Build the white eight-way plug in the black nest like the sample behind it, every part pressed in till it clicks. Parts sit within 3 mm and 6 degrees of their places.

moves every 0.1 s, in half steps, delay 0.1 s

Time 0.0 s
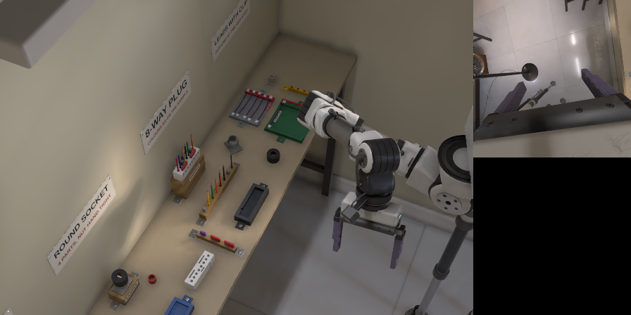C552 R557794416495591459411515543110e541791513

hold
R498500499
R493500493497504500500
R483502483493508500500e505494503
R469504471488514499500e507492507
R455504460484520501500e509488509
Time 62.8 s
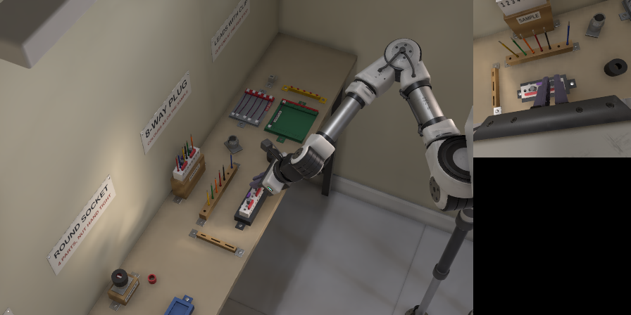C552 R501864516444577530547500588010e597789555

R501506498
R501508498
R500512500
R500514500
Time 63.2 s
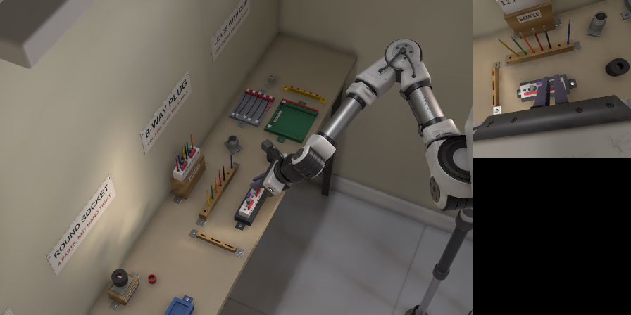C552 R501865516443577529546501589010e598791555

R500512500
R501512498
R501514498
R501516498
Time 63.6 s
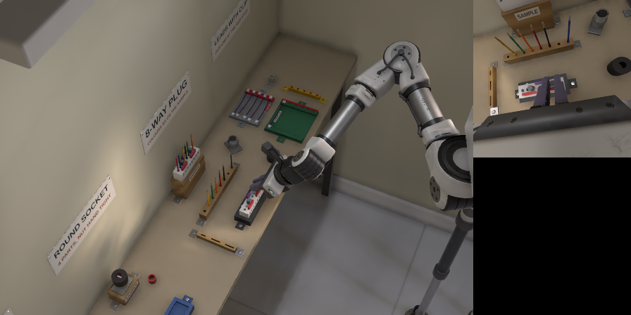C552 R501867516443576529546501589010e597793556

R501520498
R501520498
R500500500500500500500
R500502500500500497500
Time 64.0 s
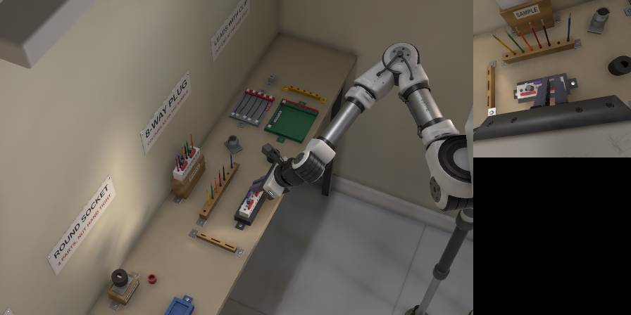C552 R501868516442576530546501589010e597794556

hold
R501502498498500499500
hold
hold
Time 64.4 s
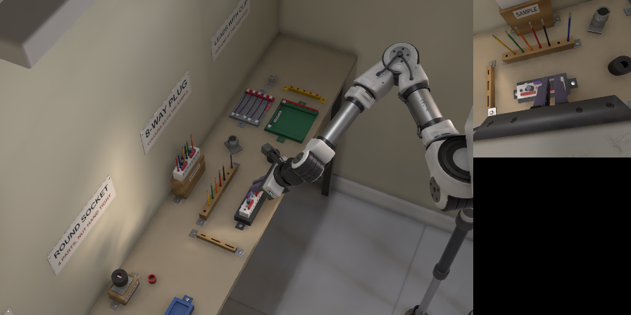C552 R501868516443576529546501589010e597794556

R501502498498500499510
R501502498500500497506
hold
hold
hold
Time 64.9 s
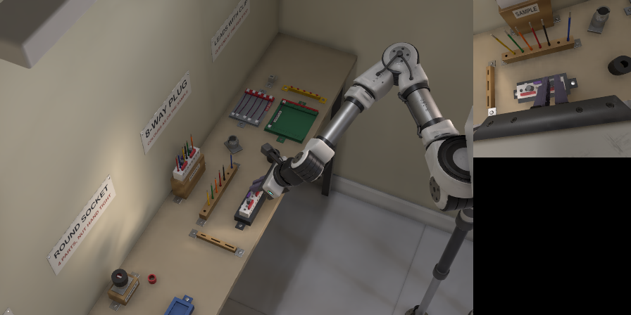C552 R501869516443577529546500589018e597793556

hold
hold
hold
R500484500
R494470501498498499500
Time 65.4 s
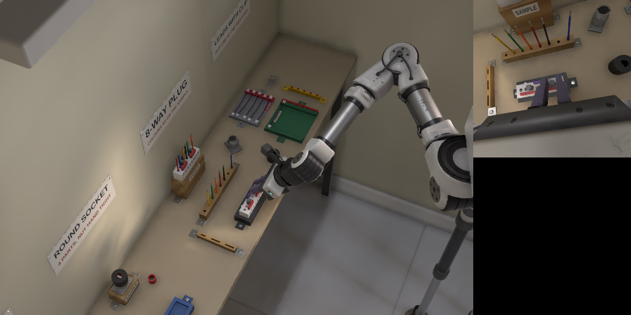C552 R501868516444577529546500589016e597793556

R474462509498488496500
R450464518496478495497
R431468525497472493500
R425472525497470493500
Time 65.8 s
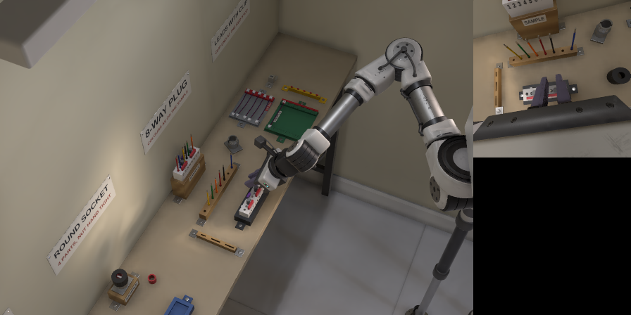C552 R494861518443579522537501593016e597787554

R434482520496476495500
R452494515497484498500
R474504509
R488504504
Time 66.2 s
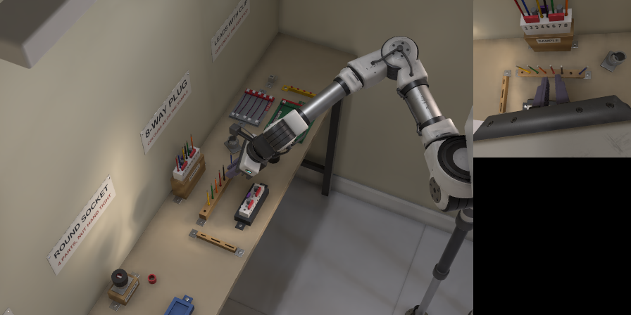C552 R482858522443582511522502597013e593787553

hold
R500502500
hold
hold
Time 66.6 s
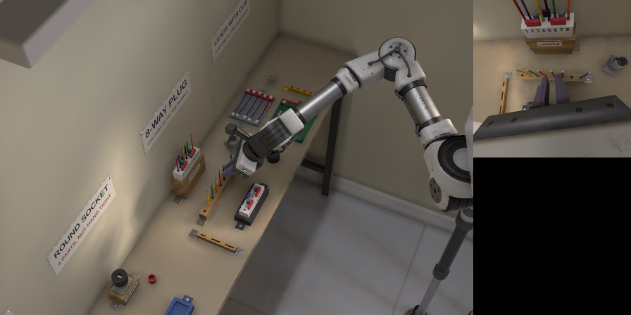C552 R481859522443581511522502597013e593787553

hold
R490514503503498500500
R482526504e479506495
R480530503e476514495
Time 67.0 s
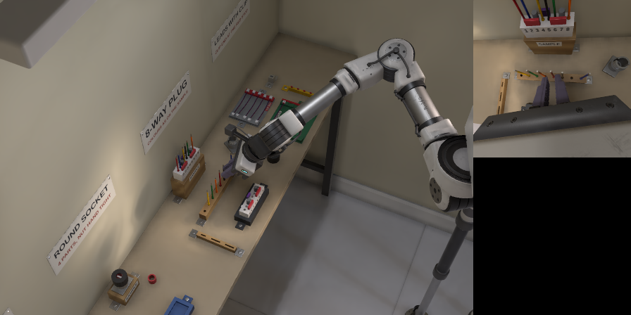C552 R480861522443581512521501598013e591788553

R486522502
R494512501
hold
hold
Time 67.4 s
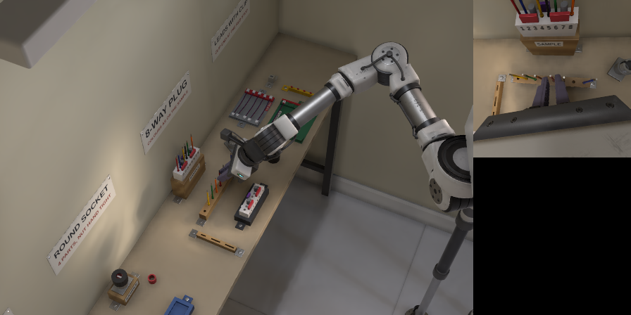C552 R478864522443581512521501598013e589790553

R500500500500500500487
hold
hold
hold
hold
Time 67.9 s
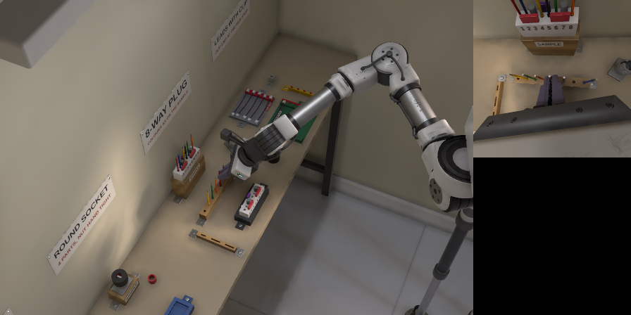C552 R478864523443581512521501598003e589790553

hold
R499474502
R501448498
R512432484500496500500
R527438463500494500500
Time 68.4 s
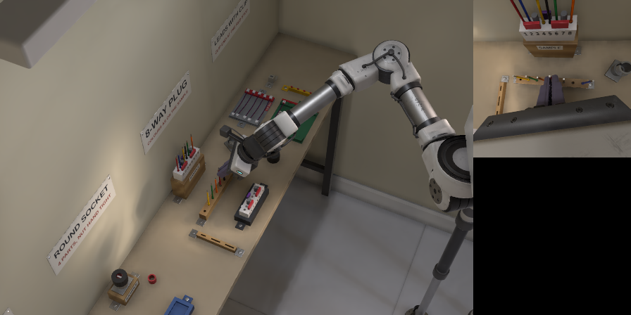C552 R478857522443581511521501598003e591785552

R545458441500492500500
R556480425500492500500e520490502
R558498419500492500500e515518510
R556506422500492500500
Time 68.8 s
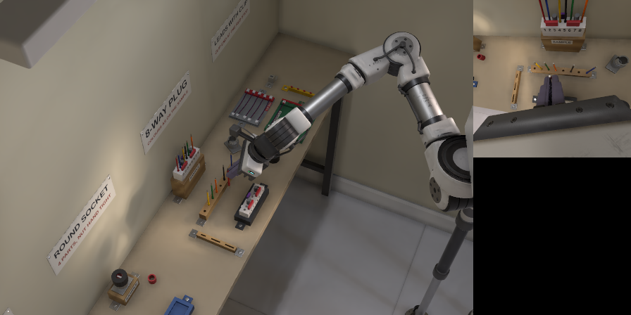C552 R487850509442581509516501599003e595783553

R541514443
R524522466
R510520485
R503512495
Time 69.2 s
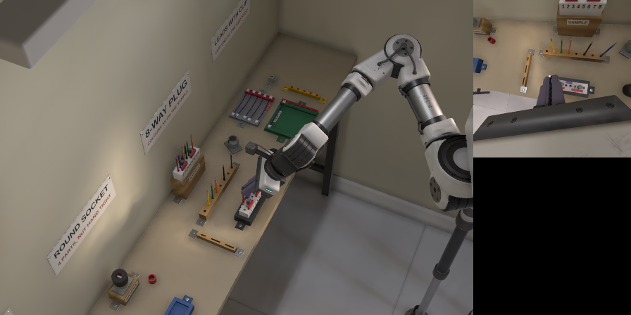C552 R495853499442581507513500599003e594785553

hold
hold
hold
R500502500
R498504499
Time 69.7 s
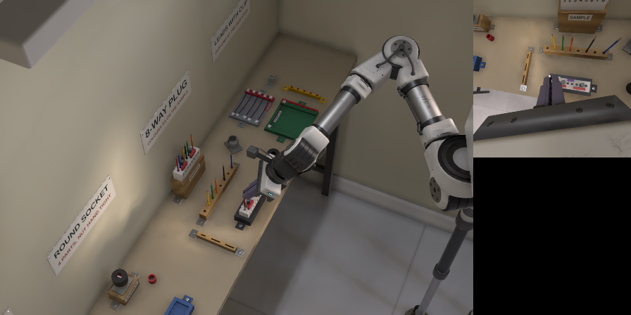C552 R495854499442581507513500599003e594785553

R498506499
R498508499
R500512500499500502500
R501512498
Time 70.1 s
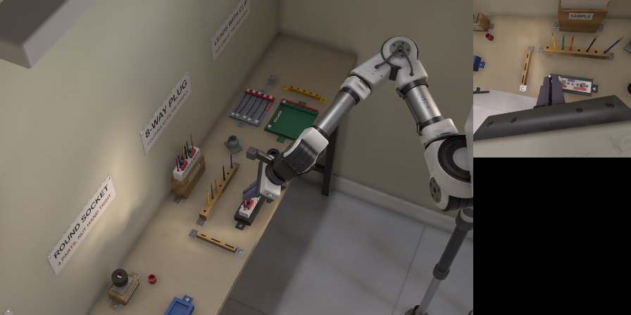C552 R495856499442581507513501599003e594787553

R501512498
R500512500
R500512500
R500512500
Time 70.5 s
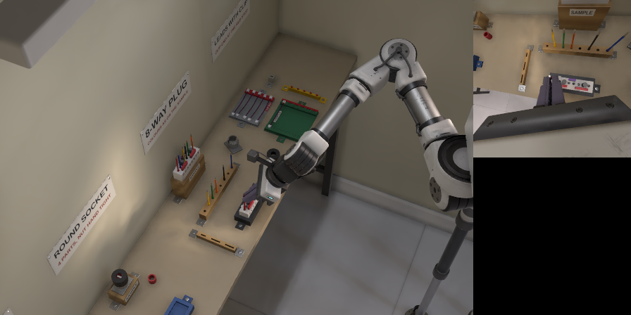C552 R495859499442581507513501599003e593789554

R500512500
R500514500
R500512500
R501512498
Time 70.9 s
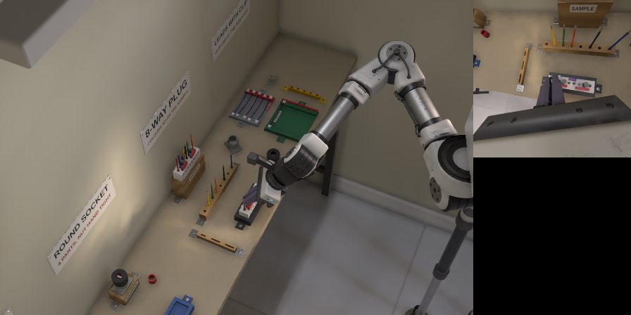C552 R495861499442581507513501599003e593791554

R501512498
R503516500
R502520501
R500500500500500497500
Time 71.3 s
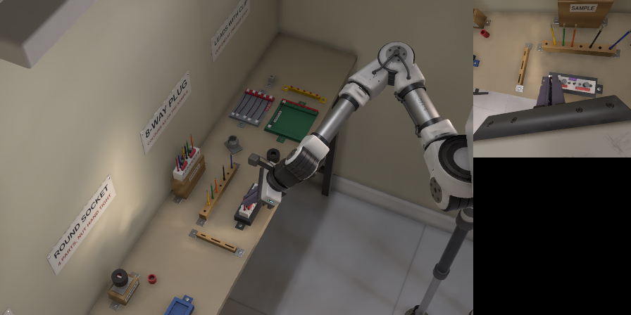C552 R495862499440580507513501599003e593792554

R500500500
hold
hold
hold
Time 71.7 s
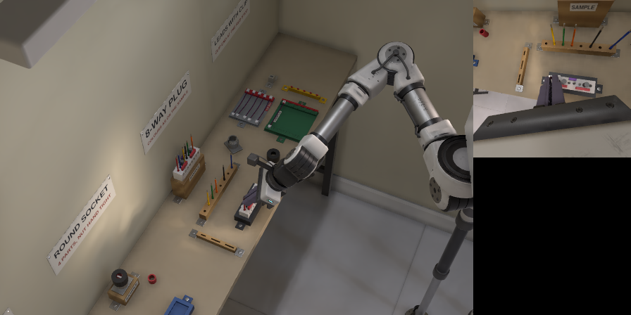C552 R495862499441581507513501599003e593791554

hold
R500500500498500499510
hold
hold
hold
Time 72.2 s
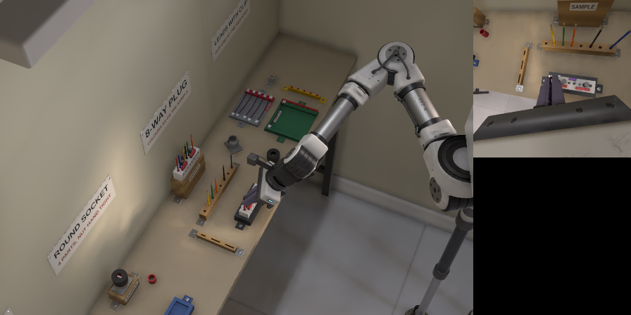C552 R495862499442581507513501599006e593791554

hold
hold
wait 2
R506474502500498500500
R511448508500496500500
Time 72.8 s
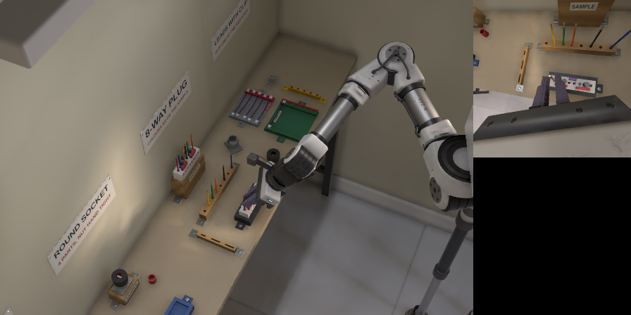C552 R495860499442581506513501599013e594790554

R510438534501490498500
R503450561501482498500
R495472587500478500500
R487492601500478500500
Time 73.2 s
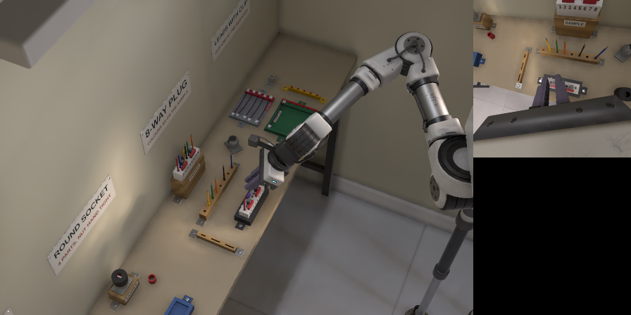C552 R496850512442581499500501600013e606784555

R482504605500476500500
R482508605500476500500
R481518602500476500500
R480526594503478500500
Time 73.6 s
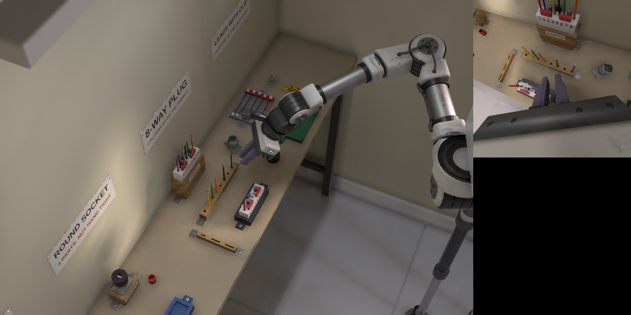C552 R492851531442581490485502599013e613790558

R482538563503482500500
R486540530
R491530509500496500500
R496512502
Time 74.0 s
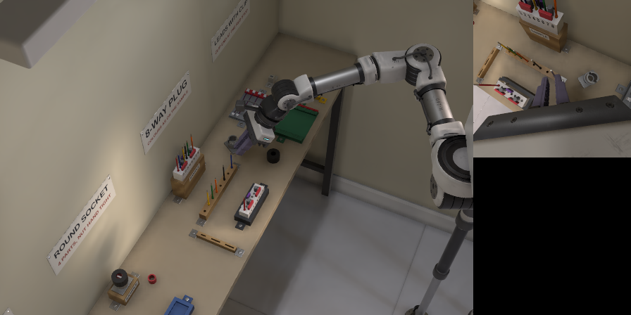C552 R489858540443581486477501597013e611798559

R498504499
hold
hold
hold
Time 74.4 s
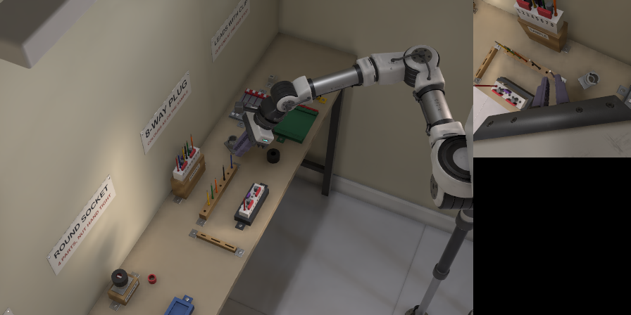C552 R489858539443581486477501597013e611799559

R492512497
R485524494500502500500
R480528493
R485520497
R492510497
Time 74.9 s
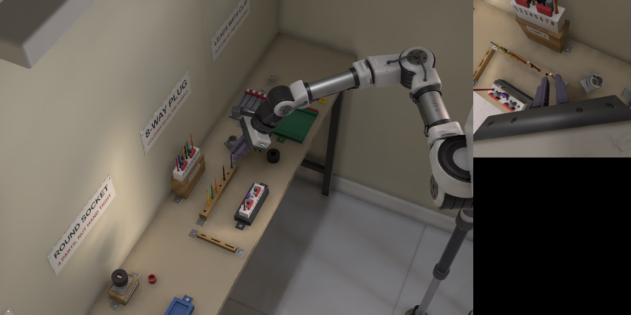C552 R486863539443581486478501598013e607801558

hold
hold
R502500501502500501487
hold
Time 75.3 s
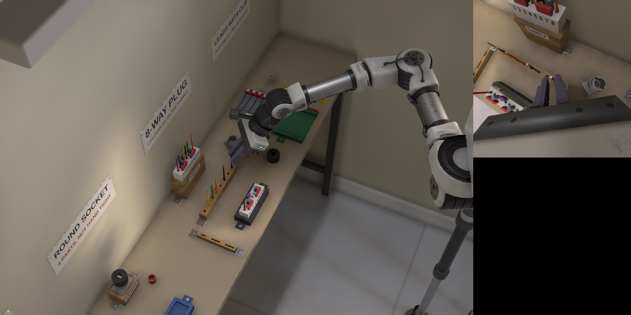C552 R485863538443581486478501598013e607801558

hold
hold
hold
hold
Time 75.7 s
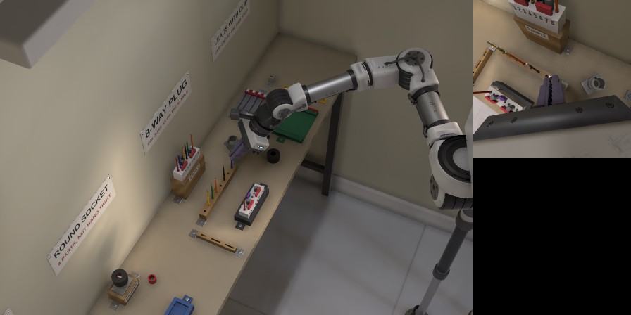C552 R486863538443581487478500598002e607801558

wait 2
R499474502
R500448497
R501432478500492500500
R502436452498484499500
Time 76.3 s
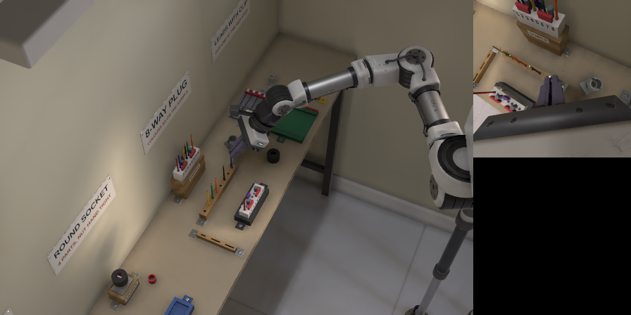C552 R486855537443581486476500597003e608797558

R505456425498478499500
R507478404500474500500
R509492394499474502500
R514496394497474500500
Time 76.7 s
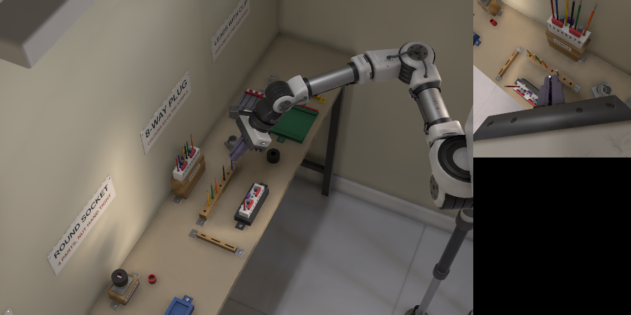C552 R487849522446581477462501593003e605794557

R530500406498476499500
R543504423498478499500
R540516450500486500500
R527524473500492500500
